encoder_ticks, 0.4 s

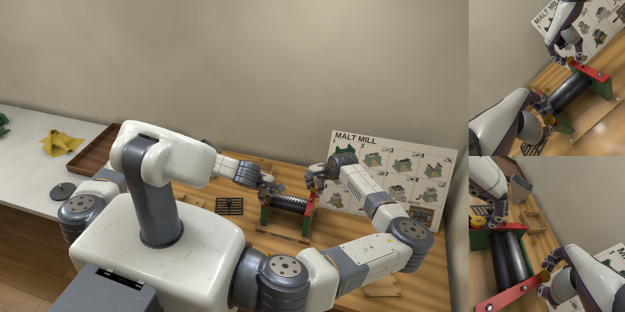R joints 73 43 -81 81 81 -49 -5, 655 -187 873, 0 0 -100, 76 65 0, 32, tips 15 23 124, 24 70 125, 6 70 125, -10 40 61, -22 40 55. L joints 84 16 -101 99 44 -74 88, 550 -40 873, 0 0 -100, -99 11 0, 16, tips 14 -32 124, 25 -63 125, 6 -62 125, -10 -43 56, -22 -41 51. Torso joints 671. Base. Camera -289 -301 1780, 71 31 -63, 38 -92 -3
2875,2541,1132,2969,2974,1494,1989,32,15,23,124,24,70,125,6,70,125,-10,40,61,-22,40,55,3001,2226,904,3180,2547,1201,3046,16,14,-32,124,25,-63,125,6,-62,125,-10,-43,56,-22,-41,51,671,0,0,2048

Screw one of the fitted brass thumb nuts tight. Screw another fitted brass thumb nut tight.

2875,2541,1132,2969,2974,1494,1989,30,15,24,124,24,69,125,6,69,125,-10,40,64,-21,39,59,3002,2227,904,3180,2548,1203,3043,3,14,-34,123,24,-62,124,6,-62,125,-10,-44,56,-21,-41,52,671,0,0,2048
